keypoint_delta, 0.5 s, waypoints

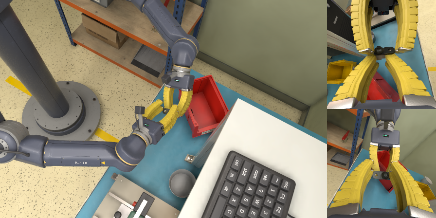R 80 833 388, 55 24 80, 81 -37 -45, 43. L 106 875 380, -12 61 -79, -84 36 40, 17. Camera 1012, 7 91 41, 100 -8 0

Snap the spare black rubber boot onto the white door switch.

R493494494505500496496503501 L494491495509491492482502505
